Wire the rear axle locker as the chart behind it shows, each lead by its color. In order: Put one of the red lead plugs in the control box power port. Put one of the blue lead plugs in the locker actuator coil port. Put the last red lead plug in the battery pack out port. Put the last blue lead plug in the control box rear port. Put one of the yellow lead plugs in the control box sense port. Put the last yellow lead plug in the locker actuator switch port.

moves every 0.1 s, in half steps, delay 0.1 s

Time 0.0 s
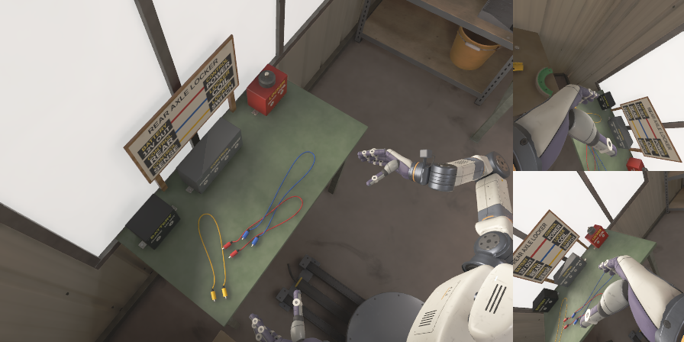C566 R575801384408536483494530595096t515488623i521606624m504606625r487607622l472604602e682826391 L502748275470529591583461540096t515512623i521394624m504394625r487393622l472396602e518779184

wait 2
Ri501500500r500489501l500498501
Ri502500500m501500500r500458494l502476507
Rm502500500r502437467l506446496
Rm502500500r503451448l507440468
Ri501500500r502479458l505464455
Rl501490466
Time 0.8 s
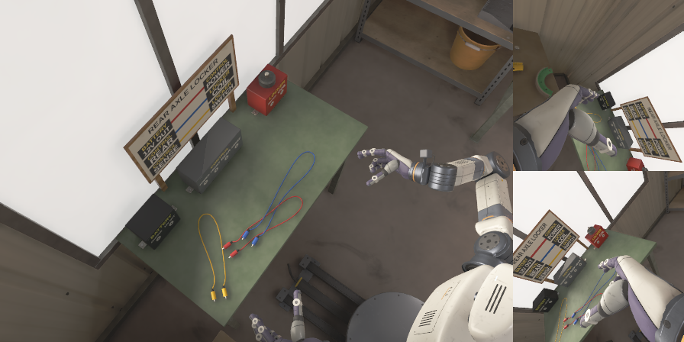C566 R575801384408536483494530595096t515488623i523606624m506606625r490540580l478540585e682826391 L502748275470529591583461540096t515512623i521394624m504394625r487393622l472396602e518779184

hold
Rr500500498l500502495
R500496500r500500498l500501497 L500496500
R500484500r500500498l501500498e500484500 L500484500e500484500
R500466500r500500498e500466500 L500466500e500466500
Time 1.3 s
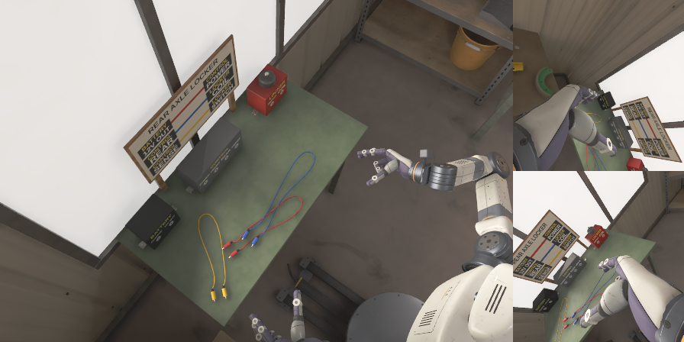C566 R575800384408536483494530595096t515488623i524605624m506606625r490539569l478539560e682825391 L502748275470529591583461540096t515512623i521394624m504394625r487393622l472396602e518778184

R500450500e498454500 L500452500e500454502
R500444500e494450503 L502444500e499450506
R500450500r500501499e496452503 L500450500e499452504
R500458500e500456500 L500456500e500456500
R500460500e502458500 L500460500e500458498
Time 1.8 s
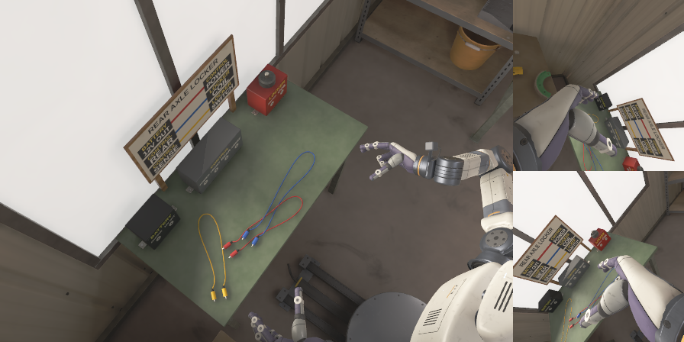C566 R575788384408536483494530595096t515488623i524605624m506606625r490540567l479539560e681813392 L502735275470529591583461540096t515512623i521394624m504394625r487393622l472396602e517766185

R500456500e500456500 L500458500e500456500
R500458500e500458500 L500458500e500458500
R500464500e504462497 L500464500e501462496
R500478500e507472495 L500478500e503472493
hold
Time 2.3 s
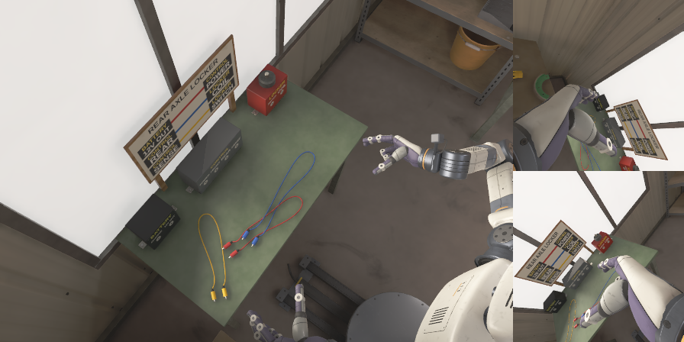C566 R575778384408536483494530595096t515488623i524605624m506606625r490540567l479539560e682803391 L502725275470529591583461540096t515512623i521394624m504394625r487393622l472396602e518755184

hold
hold
hold
R500500500
B501500501
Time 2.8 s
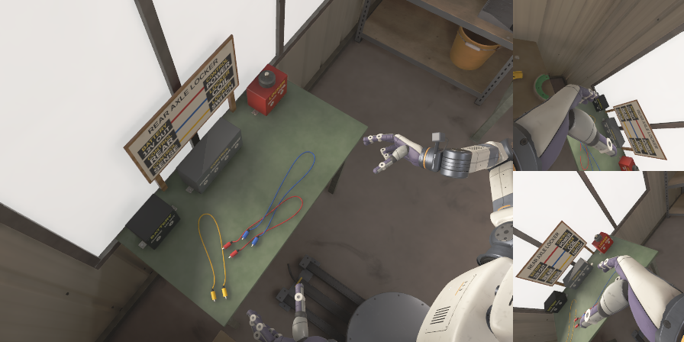C566 R575777384408536483494530595096t515488623i524605624m506606625r490540567l479539560e682802391 L502725275470529591583461540096t515512623i521394624m504394625r487393622l472396602e518755184

B506500508
B517500521
B530500537
B542499551
B550497561
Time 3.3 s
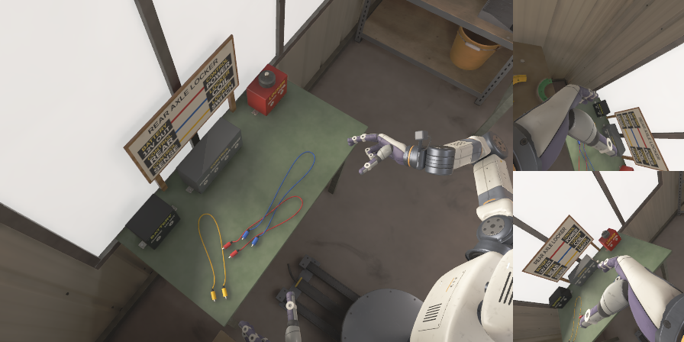C566 R554777383410535474485530594096t515488623i524605624m506606625r490540567l479539560e660802402 L492724268461528587579462548096t515512623i521394624m504394625r487393622l472396602e517755179

B556495567
B560492572
B559488573
B555485569
B549485562
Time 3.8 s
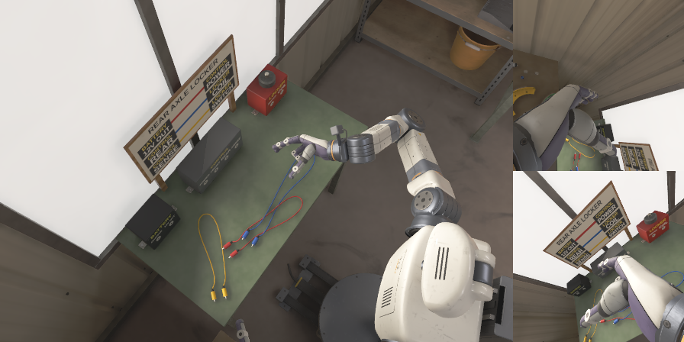C566 R501777379420536452461530587096t515488623i524605624m506606625r490540567l479539560e599802424 L470725252440529574564461567096t515512623i521394624m504394625r487393622l472396602e518755172

B539486551
B528488539
B517492525
hold
L506498499
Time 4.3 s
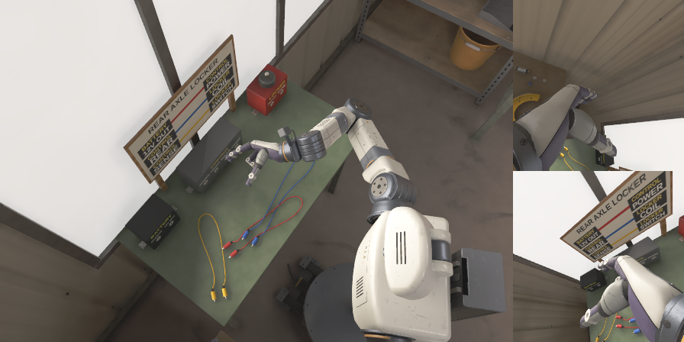C566 R478778374427536442450530581096t515488623i524605624m506606625r490540567l479539560e570802431 L464725244431529566555461574096t515512623i521394624m504394625r487393622l472396602e522755171

hold
hold
hold
hold
hold
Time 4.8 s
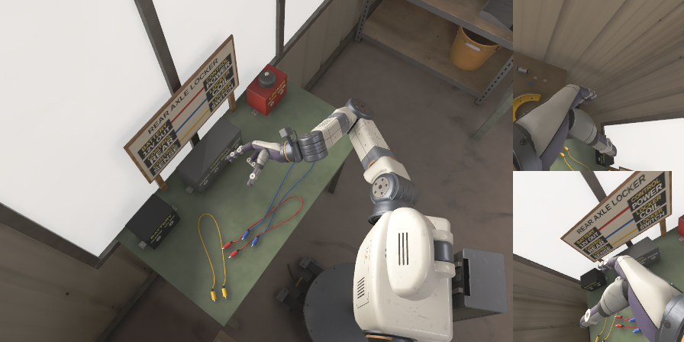C566 R479777374427536442451530582096t515488623i524605624m506606625r490540567l479539560e570802431 L464725244431529566555461574096t515512623i521394624m504394625r487393622l472396602e522755171

hold
hold
hold
hold
hold
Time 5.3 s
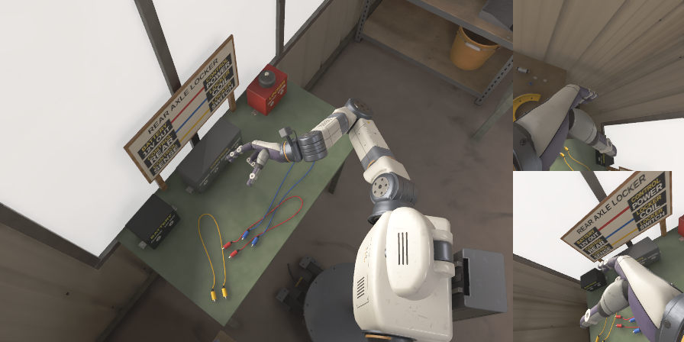C566 R479777374427536442451530582096t515488623i524605624m506606625r490540567l479539560e570802431 L464725244431529566555461574096t515512623i521394624m504394625r487393622l472396602e522755171

R499500494496498501500
R497502482490494502500e500504498
R497502470484490500500e498506498
R496502460478488499500e496508499
R496502450470484501500e495512493
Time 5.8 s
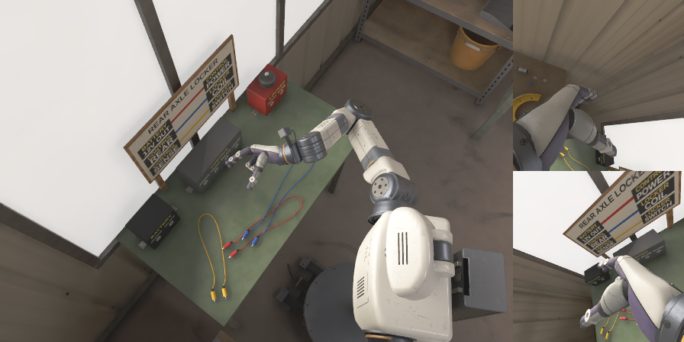C566 R478777368430529434446538575096t515488623i524605624m506606625r490540567l479539560e570804430 L465725244431529566555461574096t515512623i521394624m504394625r487393622l472396602e522755171

R499500439462480500500e497514492
R503498429453478497500e495518491
R506490422447476496500e490518489
R510484420438474493500e492520489
R514478419430472491500e492524487
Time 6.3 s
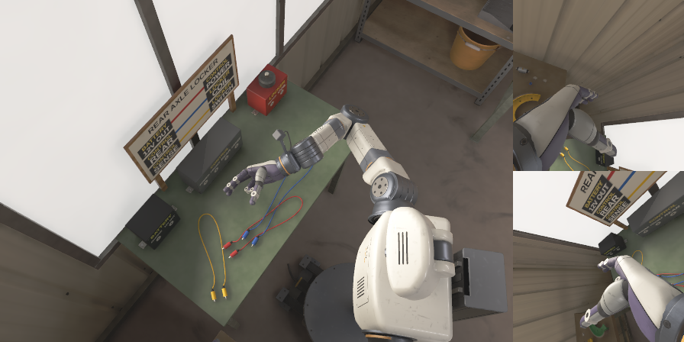C566 R480774349445497416435565540096t515488623i524605624m506606625r490540567l479539560e567808428 L465725244431529566555461574096t515512623i521394624m504394625r487393622l472396602e522755171

R517470425425472485500e490526485
R520462430418470482500e491528483
R521454440411468477500e493528483
R521448452407470472500e493532481
R517444467400470467500e493532479
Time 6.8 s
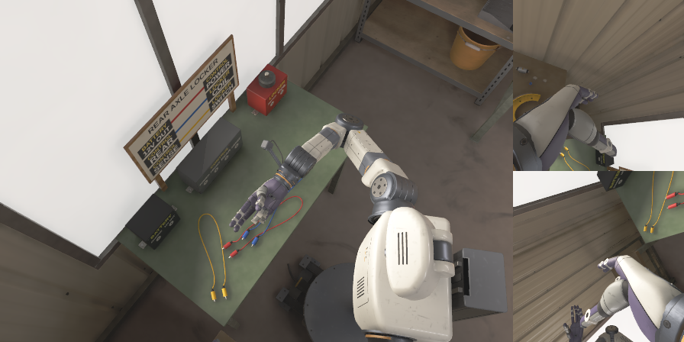C566 R485762333461443428448578466096t515488623i524605624m506606625r490540567l479539560e565816423 L465725244431529566555461574096t515512623i521394624m504394625r487393622l472396602e522755171

R512444484397468463500e494532477
R501448504394468458500e492532475
R491456522392468454500e492534473
R479470536391470452500e493534471
R467486546391470450500e493536469
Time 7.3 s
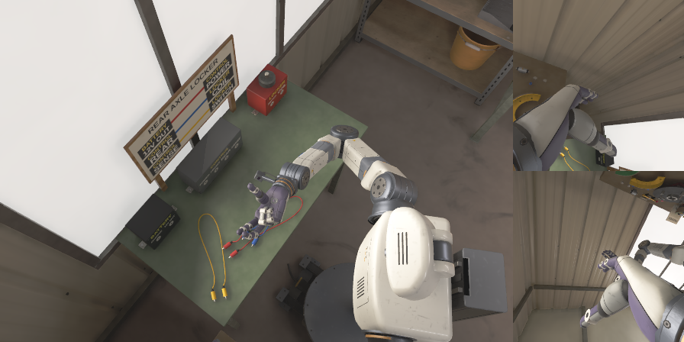C566 R484749337444418487488523403096t515488623i524605624m506606625r490540567l479539560e563824417 L465725244431529566555461574096t515512623i521394624m504394625r487393622l472396602e522755171

R458504553389472448500e493538465
R452526558391474448500e494536464
R446550559390478446500e497534466
R445572553395482447500e497532466
R448592544399488449500e497530466
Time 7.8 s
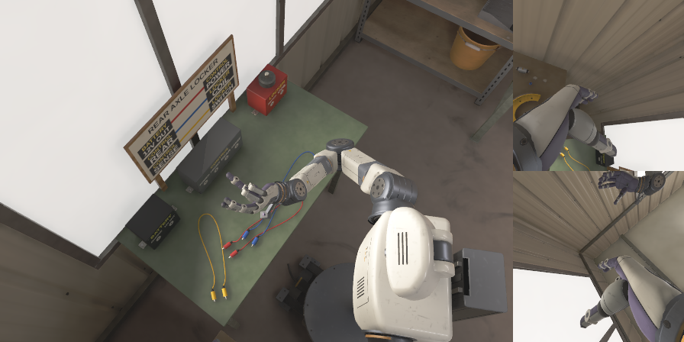C566 R470759353412466533498433426096t515488623i524605624m506606625r490540567l479539560e561832409 L465725244431529566555461574096t515512623i521394624m504394625r487393622l472396602e522755171

R455608537401492449500e499528466
R464620526407496448500e499528468
R476626514413500451500e499526468
R486628504422506451500e497522468
R497628494428510452500e499520470
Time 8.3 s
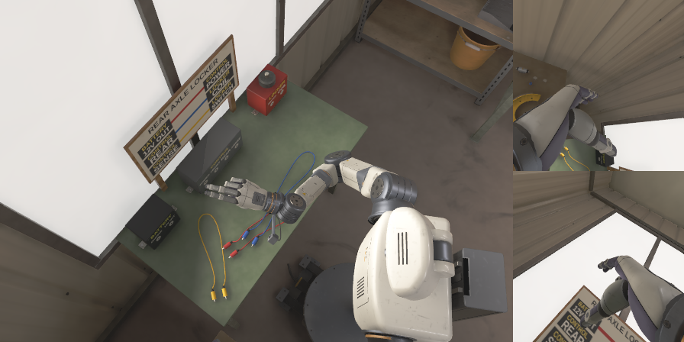C566 R461793359411536529462408497096t515488623i524605624m506606625r490540567l479539560e562839400 L464724244431529566555461574096t515512623i521394624m504394625r487393622l472396602e522755171

R508622489434512456500e500518472
R518612483443514458500e500518474
R523602480451514461500e498516476
R527592478458514464500e499514478
R529580479467514467500e499512480
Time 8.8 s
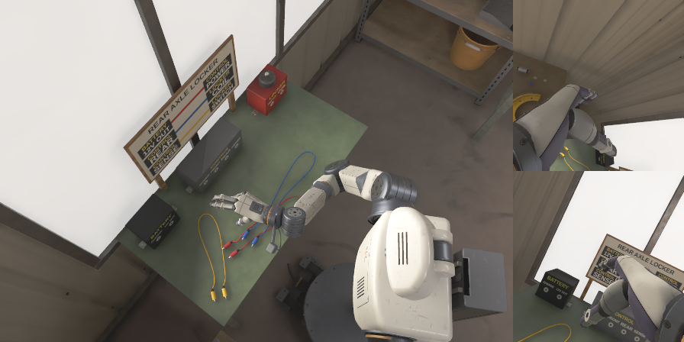C566 R467823353434575510436437544096t515488623i524605624m506606625r490540567l479539560e562843394 L464725244431529566555461574096t515512623i521394624m504394625r487393622l472396602e522755171

R529566481471512470500e499510482
R528554484478510475500e500508486
R524542486483508480500e498506488
R519530489488508486500e498504490
R511518494493504491500e499502494
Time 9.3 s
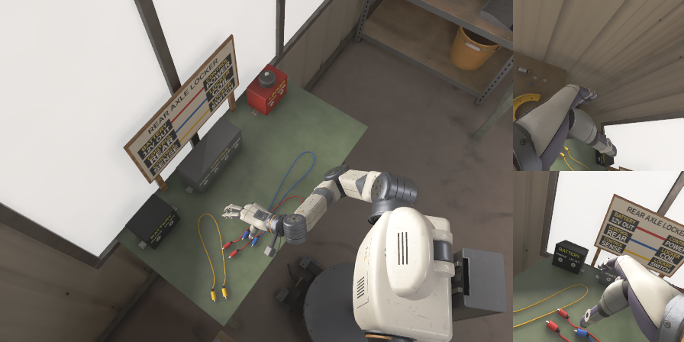C566 R474837349451587499430461560096t515488623i524605624m506606625r490540567l479539560e562846391 L465724244431529566555461574096t515512623i521394624m504394625r487393622l472396602e521755171

R506508497e500500498
R502502500500500498500
hold
hold
R498502498t500501500i500499500m500499500
R491514495499504494500t500512501i500485501m500488500
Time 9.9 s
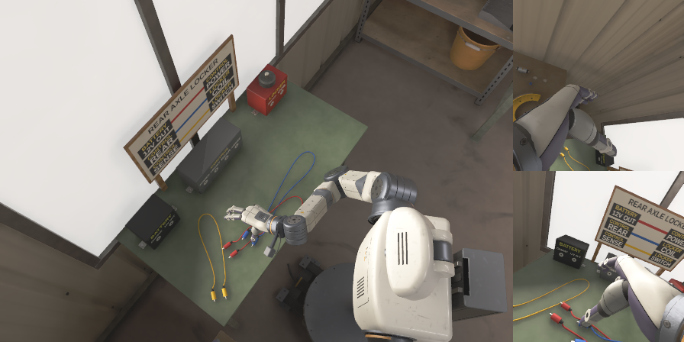C566 R475838348453588498430463561096t515488623i524605624m506606625r490540567l479539560e562846390 L464725244431529566555461574096t515512623i521394624m504394625r487393622l472396602e522755171

R482528491498508488500i500485501
R474540488498510484500t500513501i500488500m500488500
R467548485495512481500t500511500i500489500m500488500
R465552485495514479500t500512500i500488500m500488500
R467554485495514479500t500512500i500488500m500488500e465500457
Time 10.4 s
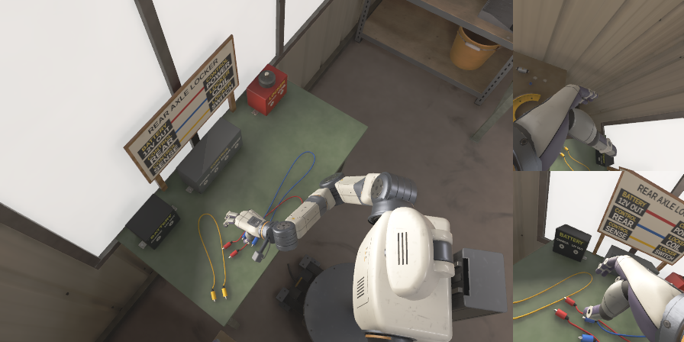C566 R469847346464593499431474568065t515506624i524584625m506588625r490540567l479539560e556848380 L464725244431529566555461574096t515512623i521394624m504394625r487393622l472396602e521755171

R469554485495514479500t500512500i500488500m500488500
R472554488495514479500t500510500i500489500m500488500
R476556492495512481500t500509500i500495500m500489500
R483558495497512480500t500504500i500496500m500495500
R491552497498510484500t500503500i500498500m500497500
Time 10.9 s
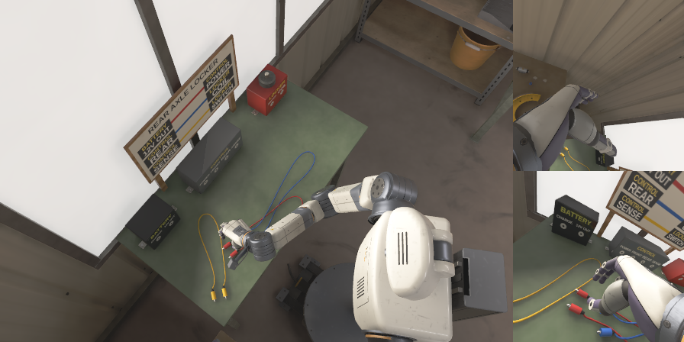C566 R463862342482598497436490576032t515522625i524569626m506569626r490540567l479539560e549848371 L464725244431529566555461574096t515512623i521394624m504394625r487393622l472396602e522755171

R498540498498508488500t500501500i500499500
R500522500t500508498i500496499m500495498r500500498l500500499
Rt500503500i500500499m500499500r500500499l500501500
Ri500501500m500501500
hold
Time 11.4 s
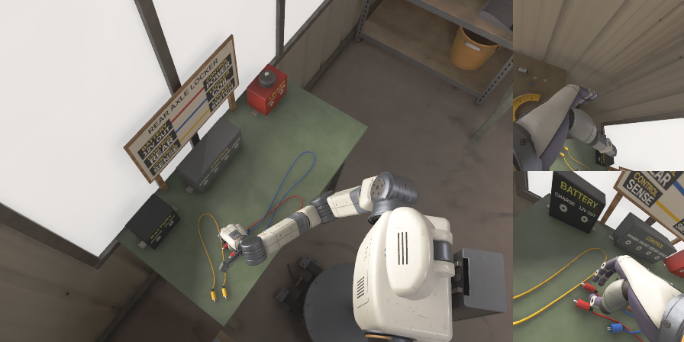C566 R462869342489599497439496579023t515527624i524566625m506566625r490540566l479539559e549848368 L465724244431529566555461574096t515512623i521394624m504394625r487393622l472396602e522755171

hold
Rl500499500
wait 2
R497512509498500498500t500503499i500499500m500499500
R497524517497500496500t501509498i499496499m500497499r500500499l500501498
R496530515t500503500i500499500m500499500r500501500l501500500e506500513
R499528506t500507498i500497499m500497499r500501498l501500498
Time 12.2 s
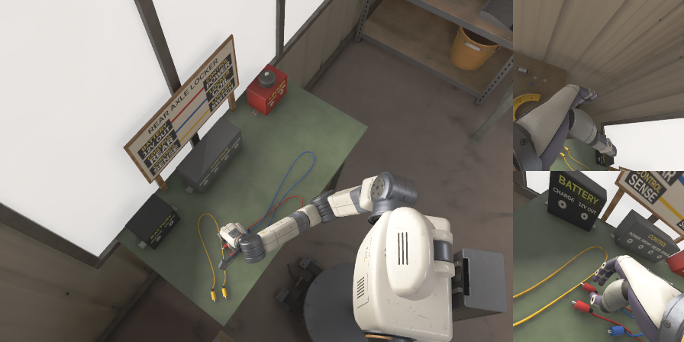C566 R462873344491600496439498579018t516532623i523565625m506566625r490540565l479539559e550848370 L465725244431529566555461574096t515512623i521394624m504394625r487393622l472396602e522755171

R500522502500498500500t499501501i500497501m500497501r500500501l500500501
R500516500m500496501l500500501
R500508500t500500502i500497501m500496501
Rt500503501i500494500m500496501
Rt500505500i500494500m500495500
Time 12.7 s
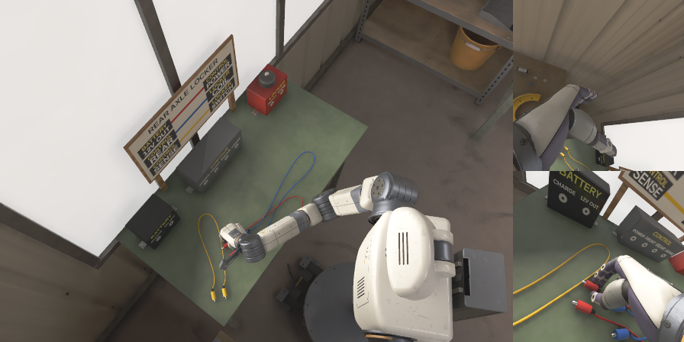C566 R462876345491599496439497579012t515534625i524561626m506561625r490540566l479539560e550849370 L465724244431528566555461574096t515512623i521394624m504394625r487393622l472396602e522755171

Rt500501499i500499499m500495500
Rm500495500
Rt501508498i499494498m500498499
Rt502516496i499490498m500496498r500500497l500500498
Rt502522493i498488497m500493497l501500497
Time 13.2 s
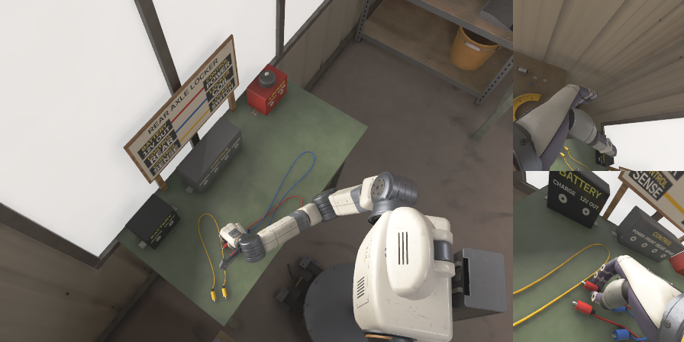C566 R462876345491599496439497579008t515535625i524559626m506558625r490540565l479539559e550849370 L465724244431529566555461574096t515512623i521394624m504394625r487393622l472396602e522755171

Ri498488496m499492496r500500497
Rm499492496r500500497l501501497
Rr500500497
R500496498500500500500r500500497l500500498
R502478500499500504500r500500497l500500498
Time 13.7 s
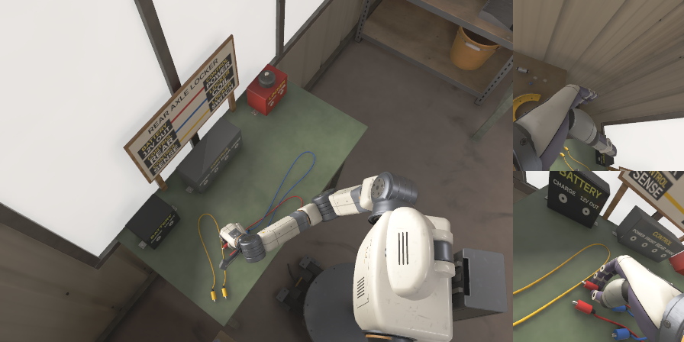C566 R462876345491599496439497579007t515536625i524559626m506557625r490540560l479540555e550849370 L465724244431529566555461574096t515512623i521394624m504394625r487393622l472396602e522755171

R501452504498504510500
R502432514497510517500r500501498l500501498
R503432522497516523500
R505450530496522525500
R506468536494526525500r499501499l500501499e518504513
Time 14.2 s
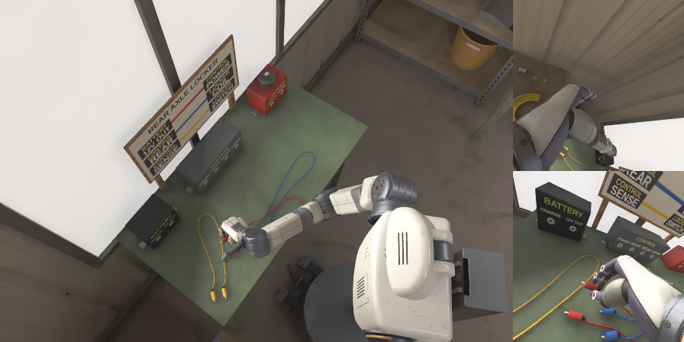C566 R462862349474597495448491585007t514536625i524559626m506557625r490541558l479541552e552849372 L465724244431529566555461574096t515512623i521394624m504394625r487393622l472396602e522755171

R504476542493530523500
R503480546493532521500
R503482544492532515500r500501499
R503486546490534512500
R502488550489536508500
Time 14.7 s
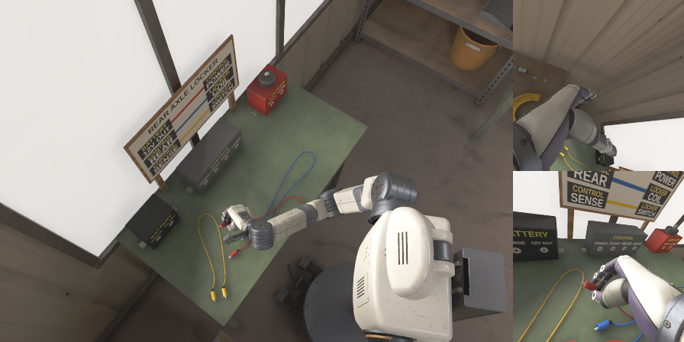C566 R462856360458591498476491597007t514536625i524559626m506557625r490542556l478542551e555850372 L465724244431529566555461574096t515512623i521394624m504394625r487393622l472396602e522755171

R502494552486534504500
R500498553484534504500
R500504551482534503500e493498495
R501508548478530501500
R501510548474526502500
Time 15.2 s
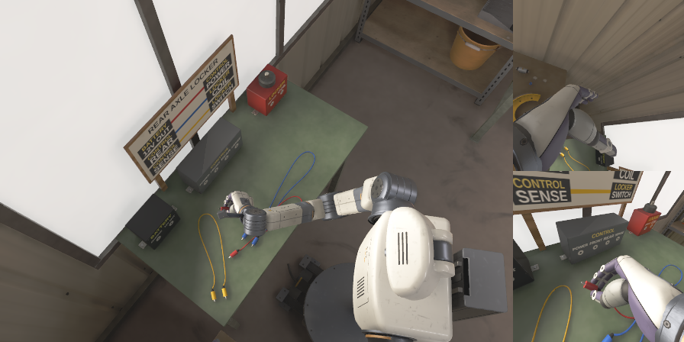C566 R462856374454589498506506600007t514536625i524559626m506557625r490542556l478542551e554850370 L465724244431529566555461574096t515512623i521394624m504394625r487393622l472396602e522755171

R501514544472524502500
R500516540470522503500
R500518538468518505500e501500504
R496524537468516505500e501498520
R491530536468516503500e498494529
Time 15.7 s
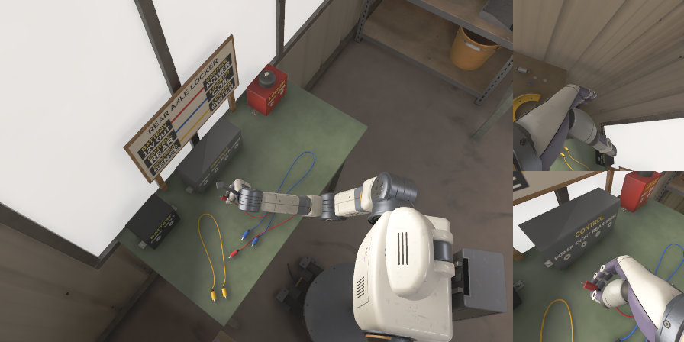C566 R462860384450585483524533591007t514536625i524559626m506557625r490542556l478542551e554850370 L465725244431529566555461574096t515512623i521394624m504394625r487393622l472396602e522755171

R486530528474512502500e498492527
R485526521482508503500e499492522
R489518510490506502500e498496512
hold
hold
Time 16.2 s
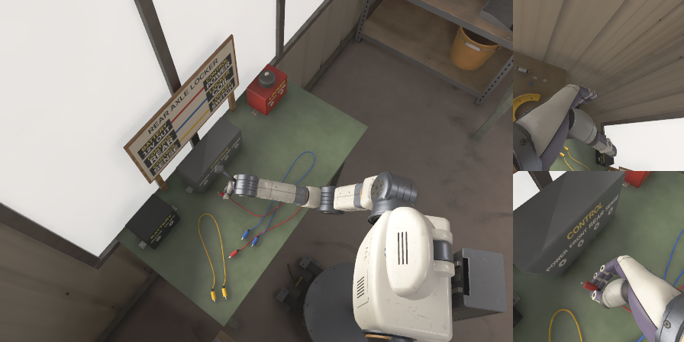C566 R459866388447580474530547583007t514536625i524559626m506557625r490542556l478542551e554849375 L464725244431529566555461574096t515512623i521394624m504394625r487393622l472396602e522755171

R500500502
R500500502
hold
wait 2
R489500506493506491500e474484512
R478498514485514482500e449468522
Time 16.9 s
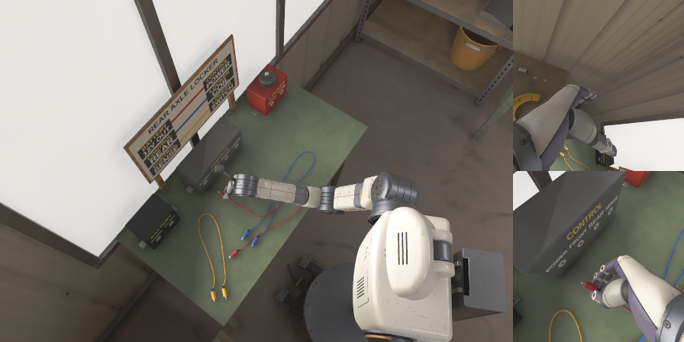C566 R459866388447581474530547583007t514536625i524559626m506557625r490542556l478542551e552848375 L465724244431529566555461574096t515512623i521394624m504394625r487393622l472396602e522755171

R472496518485516482500e442466517
R474498516487514484500
R476498514490512485500
R476498514490512485500
R471498519487516482500e446454516
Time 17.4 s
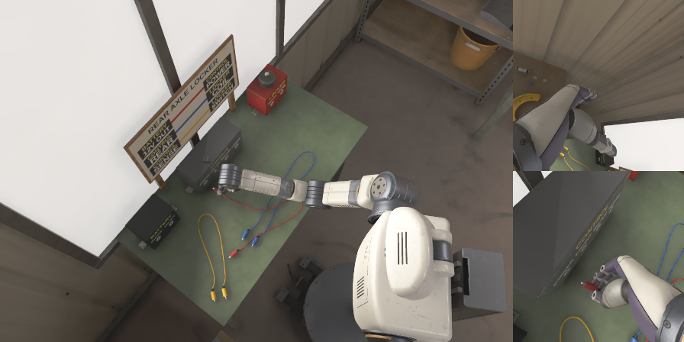C566 R453866392456585470547550573007t514536625i524559626m506557625r490542556l478542551e538840377 L464725244431529566555461574096t515512623i521394624m504394625r487393622l472396602e522755171

R467498523484518478500e439442524
R473498522488514486500
R484500513
R491498507
R491498505
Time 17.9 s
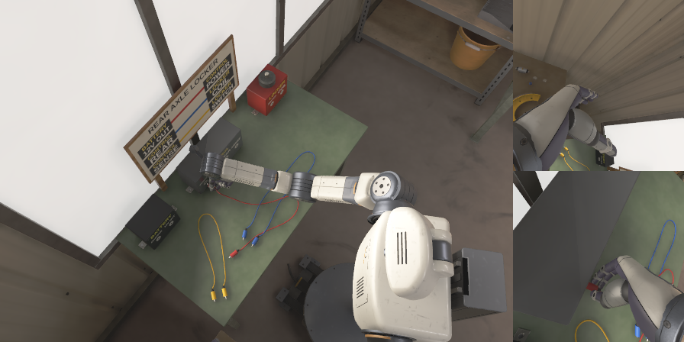C566 R447866396462586466560550562007t514536625i524559626m506557625r490542556l478542551e529831381 L464725245431529566555461574096t515512623i521394624m504394625r487393622l472396602e521755171

R487498506
R485498506502500502500
R483496509
R481494509502502502500
R479494509503502504500
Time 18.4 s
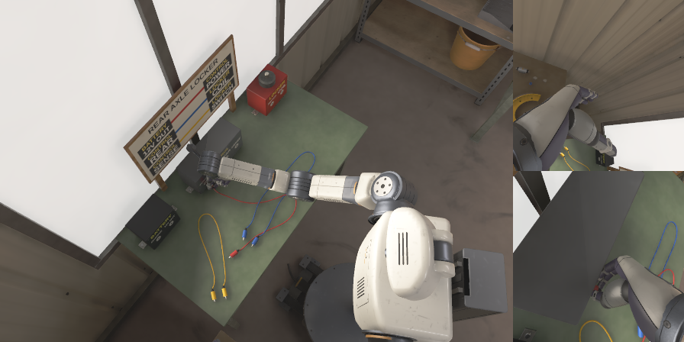C566 R445865398462587467560550563007t513536624i524559626m506558625r490542556l478542551e526828381 L465724244431528566555461574096t515512623i521394624m504394625r487393622l472396602e522755171

R477496510
R481494507
hold
hold
R491498505
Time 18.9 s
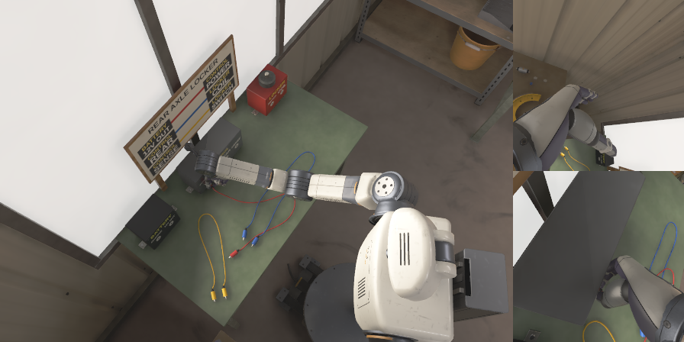C566 R443865399462587468561549562007t511538624i524560626m505559625r490542556l478542551e525827381 L465724244431528566555461574096t515512623i521394624m504394625r487393622l472396602e522755171

R498500502500498502500
R502502500
R504502499498498500500t504515495i498490497m500493497
R506502497t501505498i499497499m500498499
Rt499499500i500501500m500501500
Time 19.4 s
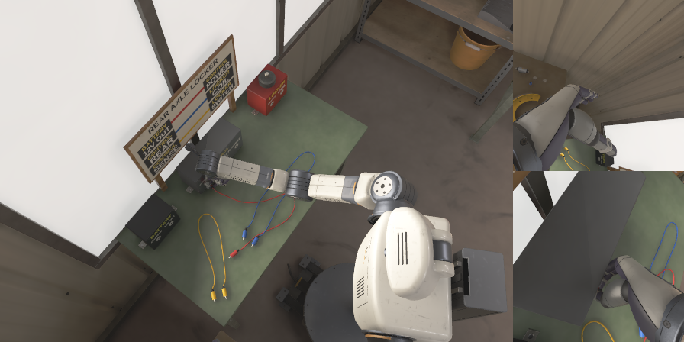C566 R444865398462586467560550563008t513536625i524560626m506559625r490542556l478542551e526828381 L464725245431529566555461574096t515512623i521394624m504394625r487393622l472396602e521755171

Rt499498500i500504500m499504500
Rt499496500i500506500m499506500
Rt500490499i499508499m500509500r500499502l500499502
Rt502491499i499505499m501505500r500498506l501498506
Rt502495500i500502500r500500505
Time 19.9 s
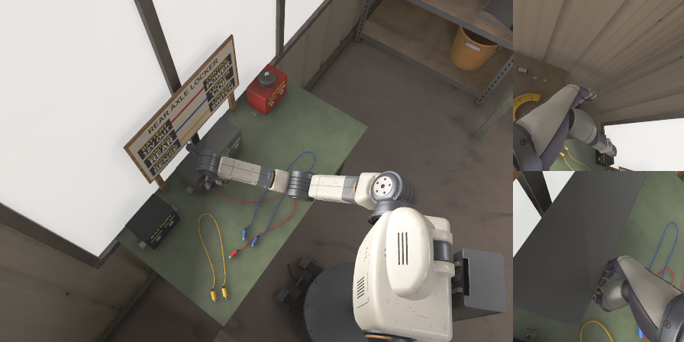C566 R445865398462586467560550563026t513527624i523568625m505567625r490541559l478540554e527829381 L465725244431529566555461574096t515512623i521394624m504394625r487393622l472396602e522755171

R502498500t502499500r500500503l500500502
R512486500i500499500r500500502l500500502
R524472500t501501500r500500502
R532464495508496501500r500500502
R533460489519490505500r500500502l500500501e538506551
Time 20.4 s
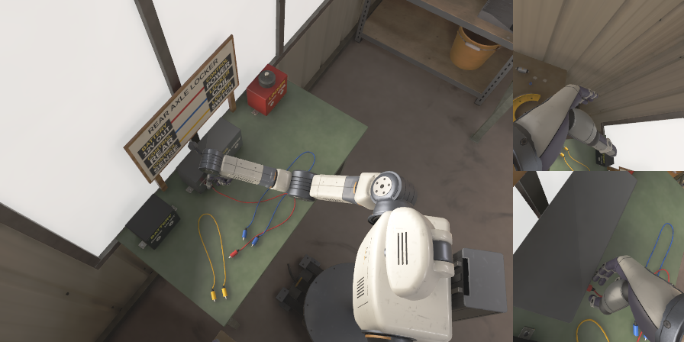C566 R449860398462587468559549564026t515526624i524567626m506567625r490541564l478539558e529831382 L464724244431529566555461574096t515512623i521394624m504394625r487393622l472396602e521755171

R531470481525484506500l500500501e548490586
R531486477527482506500e541492569
R522496474529480506500r500499501e529504532
R516496473533480507500
R514496476533480507500
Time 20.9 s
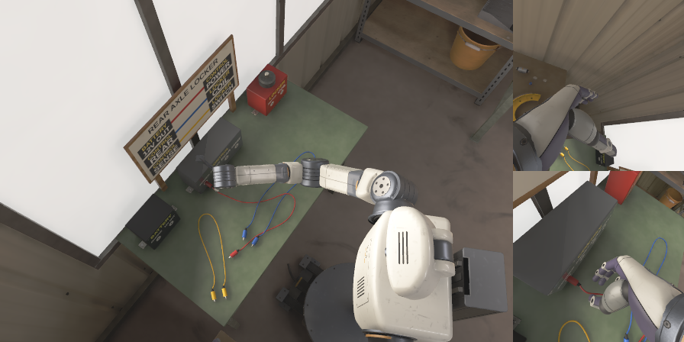C566 R455856393461591486545532583026t515526624i524567626m506567625r490540566l478539559e539831394 L465725244431529566555461574096t515512623i521394624m504394625r487393622l472396602e522755171

R514496476531478507500
R514498476531476507500
R516498475531476505500
R516500473529474506500
R516498473527472504500
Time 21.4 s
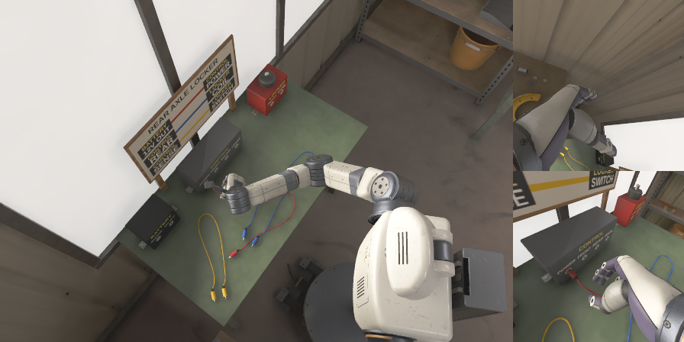C566 R459855386456590503524508597026t515526624i524567626m506567625r490540566l478539559e544833397 L465724244431529566555461574096t515512623i521394624m504394625r487393622l472396602e522755171

R518500473525470502500
R520500471523470503500
R520502471520468501500
R518502471520466499500
R518502471520464499500
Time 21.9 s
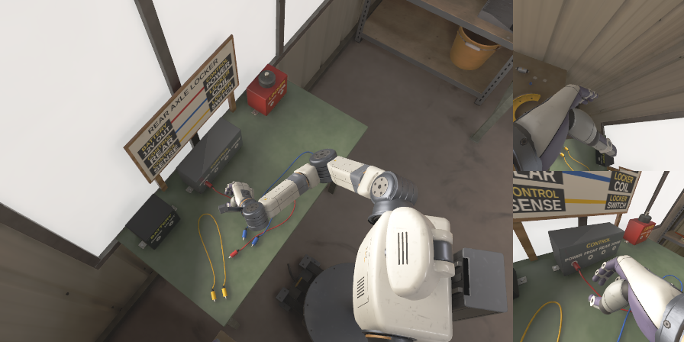C566 R464855379454588509495488599026t515526624i524567626m506567625r490540566l478539559e549833402 L465724244431529566555461574096t515512623i521394624m504394625r487393622l472396602e522755171

R520504471518464497500
R520504473516464496500
R520504473514464496500
R520506471514464496500
R520508471513464494500
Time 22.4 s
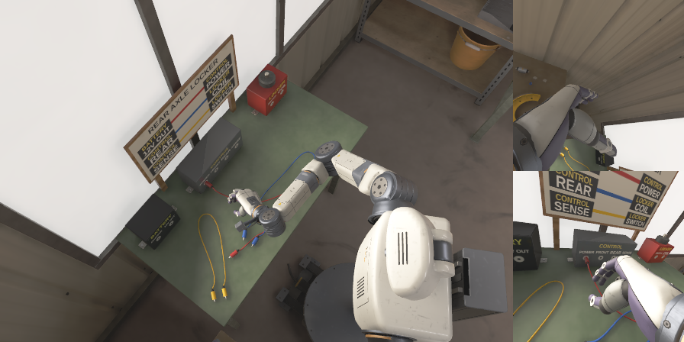C566 R469856372454589506464475590026t515526624i524567626m506567625r490540566l478539559e555830408 L465724244431529566555461574096t515512623i521394624m504394625r487393622l472396602e522755171

R518508471511462492500
R518508473509462491500e512478528
R518508473509464491500e510476527
R516508473506464489500
R514508474506464485500
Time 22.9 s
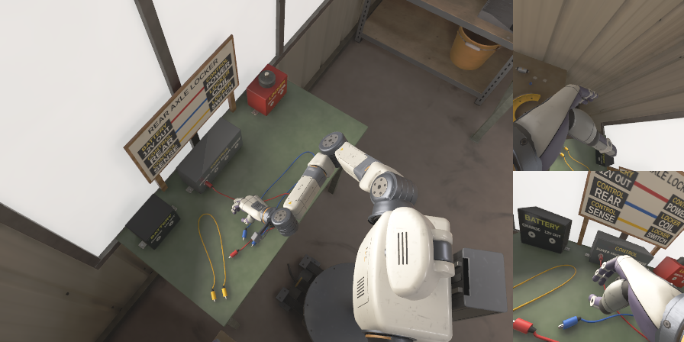C566 R474859364461592500434472570026t515526624i524567626m506567625r490540566l478539559e558825414 L465724244431529566555461574096t515512623i521394624m504394625r487393622l472396602e522755171

R514508476505464483500
R514510476503464483500
R514512476503464481500
R511512478503466479500
R509514478503466479500
